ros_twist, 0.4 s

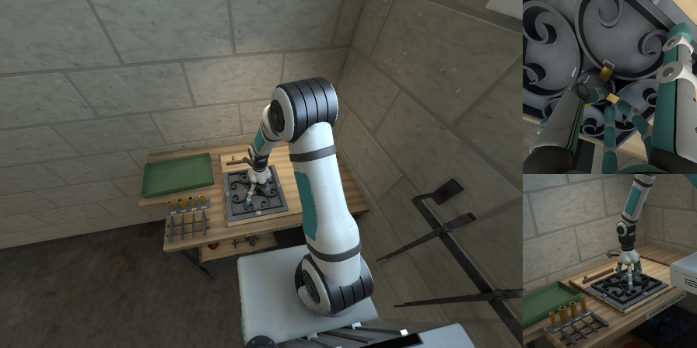R 530 87 57, 0 0 -100, -37 -93 0, 21, tips 0 -19 147, 107 -35 134, 12 17 146, -9 13 145, -103 -34 137. Base. Camera 16 174 854, 59 -11 -80, -18 -98 0

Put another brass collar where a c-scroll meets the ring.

twist: {linear: {x: -0.001, y: 0.000, z: 0.033}, angular: {x: 0.00, y: 0.00, z: 0.00}}
gripper: {position: 0.025}
thumb: {thumb_x: 0.000, thumb_y: -0.002, thumb_z: 0.000}
index: {index_x: 0.006, index_y: -0.003, index_z: -0.007}
middle: {middle_x: 0.000, middle_y: -0.003, middle_z: -0.001}
ring: {ring_x: -0.004, ring_y: 0.006, ring_z: 0.002}
little: {little_x: -0.018, little_y: -0.005, little_z: -0.011}
cmd_vel: {linear: {x: 0.000, y: 0.000}, angular: {z: 0.000}}
